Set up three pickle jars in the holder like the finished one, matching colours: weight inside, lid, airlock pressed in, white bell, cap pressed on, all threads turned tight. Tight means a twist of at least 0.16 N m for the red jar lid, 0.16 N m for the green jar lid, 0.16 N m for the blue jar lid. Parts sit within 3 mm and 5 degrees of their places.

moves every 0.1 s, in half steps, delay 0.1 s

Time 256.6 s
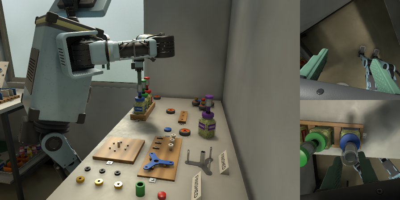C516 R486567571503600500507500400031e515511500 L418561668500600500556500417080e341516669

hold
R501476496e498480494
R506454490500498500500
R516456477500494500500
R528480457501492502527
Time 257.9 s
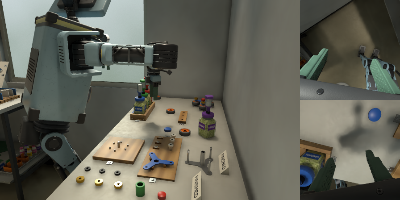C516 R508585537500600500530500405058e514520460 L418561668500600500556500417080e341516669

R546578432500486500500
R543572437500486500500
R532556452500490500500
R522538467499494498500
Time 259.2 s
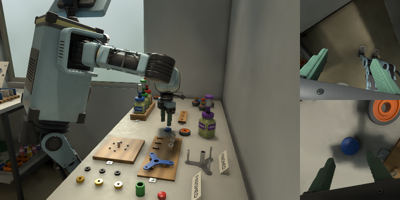C516 R524613523500600500540500408058e510530453 L418561668500600500556500417080e341516669

R504538501e504510515
R500520500
hold
hold
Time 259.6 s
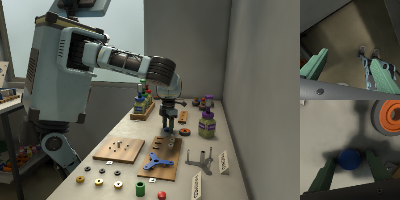C516 R525620523500600500540500409058e510531455 L418561668500600500556500417080e341516669

R500500500500500500470
hold
hold
hold
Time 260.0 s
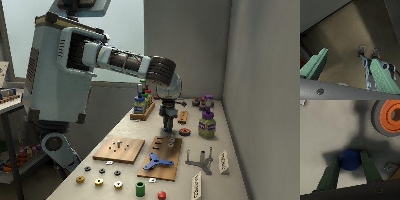C516 R525620523500600500540500409039e510531455 L418561668500600500556500417080e341516669

hold
hold
R499470502
R496438507
R488406518
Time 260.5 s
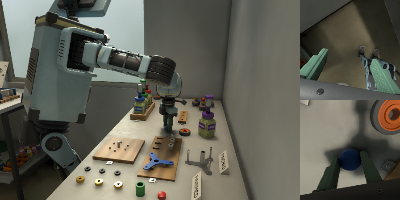C516 R524613524500600500540500409038e510529453 L418561668500600500556500417080e341516669

R477390529501498502500
R466384544
R458390557498496501500e517460539
R449400570498496501500e522460558
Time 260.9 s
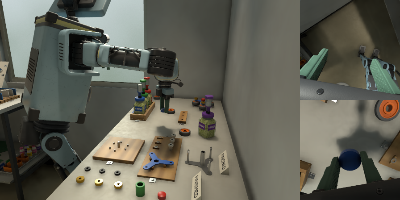C516 R517589532500600500542500409038e512521456 L418561668500600500556500417080e341516669

R442408578501496502500e521462571
R437420581501496502500
R436424586500496500500
R432430591500496500500
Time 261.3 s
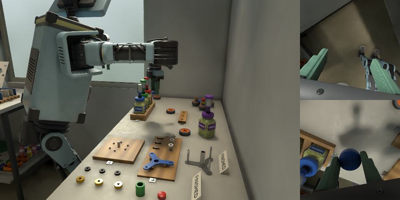C516 R504570550500600500545500411038e516513474 L418561668500600500556500417080e341516669

R432438591500494500500
R434456586e497470602
R443478573501496502500e491478588
R462506550
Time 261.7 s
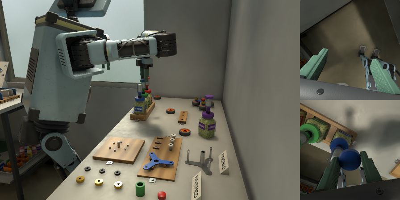C516 R490561568500600499548500412038e516507495 L418561668500600500556500417080e341516669

R480524526
R494524508
hold
hold
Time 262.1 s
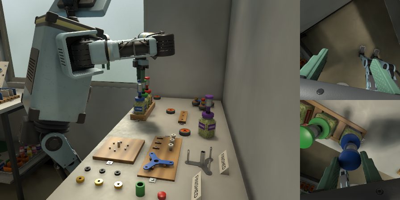C516 R487564572499600500548500412038e515509499 L418561668500600500556500417080e341516669

R500500500
hold
R496502499
R493502496
R493504496
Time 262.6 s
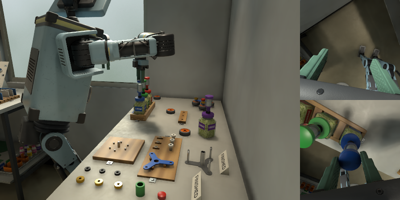C516 R486564571499600500548500412038e515509499 L418561668500600500556500417080e341516669

R493506498
R496510499
R498510499
R499510498
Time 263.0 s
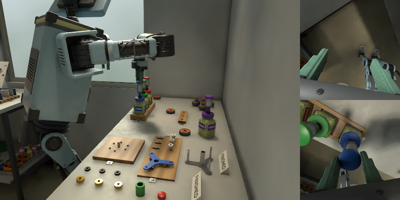C516 R485566571499600500548500412038e515510499 L418561668500600500556500417080e341516669

R502510499
R500514500
R500518500
R500522500
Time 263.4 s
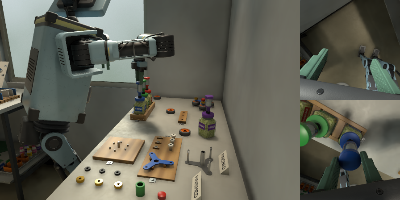C516 R485566571500600500548500412038e515510500 L417561668500600500556500417080e341516669

R500526500
R500528500
R502528499501500502500
R499520498
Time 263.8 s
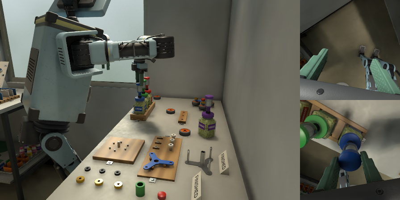C516 R486569571499600501548501412038e516512499 L418561668500600500556500417080e341516669

R499524498
R500528500
R502500501500500500500
R500500500
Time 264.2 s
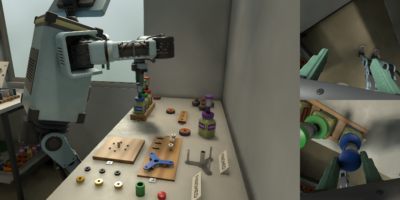C516 R486569571500600501548500412038e516512499 L417561668500600500556500417080e341516669

hold
R500500500500500500500
hold
hold
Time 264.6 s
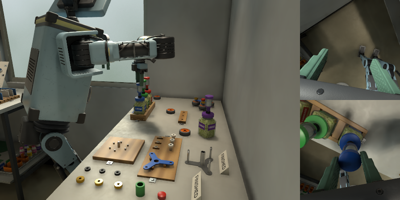C516 R486569571500600501548501412038e516512499 L418561668500600500556500417080e341516669

R500498500498500501500
R500496500
hold
R499494498
hold
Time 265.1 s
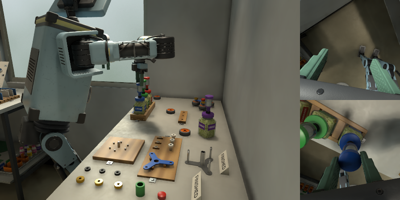C516 R486569571500600500548500412038e516512500 L418561668500600500556500417080e341516669

hold
hold
R500498500
R500500500500500500514
hold
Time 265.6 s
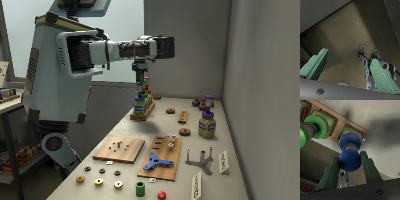C516 R486569571500600500548500412039e516512499 L418561668500600500556500417080e341516669

hold
hold
R499498498
R506478490
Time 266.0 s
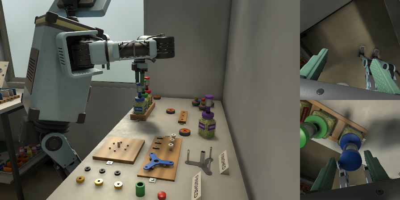C516 R486568571500600500548500412052e516511499 L418561668500600500556500417080e341516669

R516454475500500500528
R537448444500498500500
R554456415500496500500
R563468398500496500500
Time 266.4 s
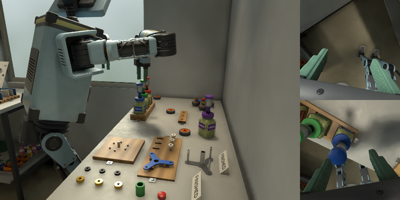C516 R493558560500600500550500413080e517507486 L418561668500600500556500417080e341516669

R568480392500496500500e489496377
R568488392498496501500e481500377
R568492392498496501500e472508383
R568496390498494501500e466514389
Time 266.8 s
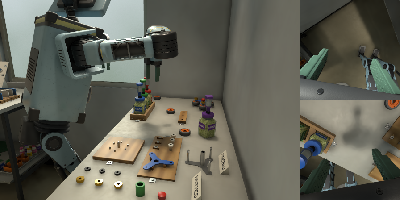C516 R506555539500600500552500414080e514507465 L418561668500600500556500417080e341516669

R568494392e460512399
R567498395499496498500e457514410
R563494404499496498500e456508423
R548496427e467506449
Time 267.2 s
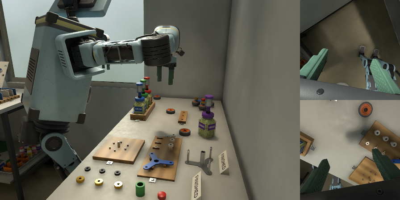C516 R521554515500600500555500416080e506510442 L418561668500600500556500417080e341516669

R532498452500498500500
R516502475
hold
hold
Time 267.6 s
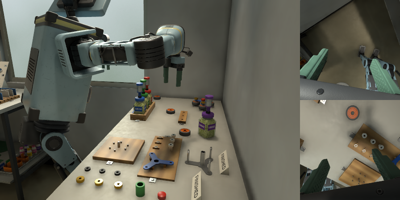C516 R527554506500600501556501417080e500512434 L418561668500600500556500417080e341516669

hold
hold
hold
hold
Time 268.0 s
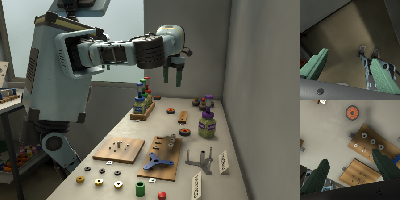C516 R527554506500600500556500417080e500511434 L418561668500600500556500417080e341516669

hold
hold
hold
hold
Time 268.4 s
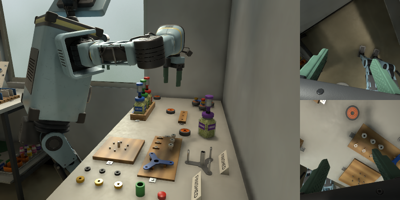C516 R526554506500600500556500417080e500511434 L418561668500600500556500417080e341516669

done
